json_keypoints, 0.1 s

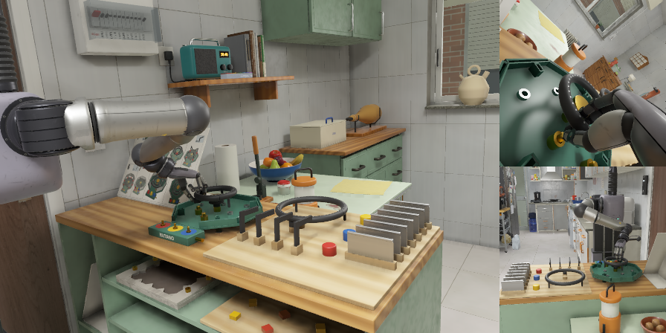R 501 -47 81, 20 -12 -97, 80 -55 23, 14, tips 15 27 106, 17 53 105, 3 53 105, -8 34 56. Base. Camera -231 -916 390, 74 65 -20, 65 -76 -8
{"arm": {"points": [477.8, -31.5, 197.5, 487.9, -37.4, 76.9, 514.9, -55.7, 84.7], "thumb": [15.4, 26.8, 105.6], "index": [17.4, 53.0, 105.1], "middle": [3.0, 52.7, 105.1], "ring": [-8.4, 33.6, 55.5]}, "base": [0.0, 0.0, 0.000]}

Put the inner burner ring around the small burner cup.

{"arm": {"points": [477.2, -31.6, 195.1, 493.2, -41.5, 76.2, 509.3, -52.4, 80.9], "thumb": [14.8, 38.3, 102.5], "index": [16.6, 46.1, 103.1], "middle": [3.5, 44.3, 101.3], "ring": [-8.4, 33.5, 55.9]}, "base": [0.1, 0.1, 0.000]}
